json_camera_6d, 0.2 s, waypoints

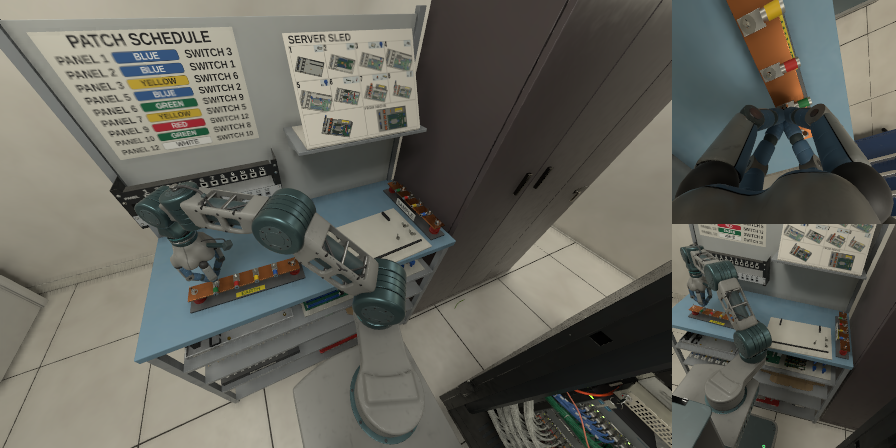R -372 150 666, 0 72 70, -71 49 -50, 1, tips 0 -10 159, 12 0 159, 0 10 159, -12 0 159. Base. Camera 675, 0 -71 -70
{"arm": {"position": [-0.372, 0.150, 0.666], "rotation": [0.705, 0.494, -0.510, -0.710, 0.494, -0.503], "gripper": 0.001, "thumb": [0.000, -0.010, 0.159], "index": [0.012, 0.000, 0.159], "middle": [0.000, 0.010, 0.159], "ring": [-0.012, 0.000, 0.159]}, "base": [0.000, 0.000, 0.000]}

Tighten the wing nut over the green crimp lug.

{"arm": {"position": [-0.373, 0.150, 0.666], "rotation": [0.965, 0.183, -0.189, -0.263, 0.675, -0.689], "gripper": 0.000, "thumb": [0.000, -0.005, 0.156], "index": [0.003, 0.000, 0.155], "middle": [0.000, 0.002, 0.155], "ring": [-0.003, 0.000, 0.155]}, "base": [0.000, 0.000, 0.000]}
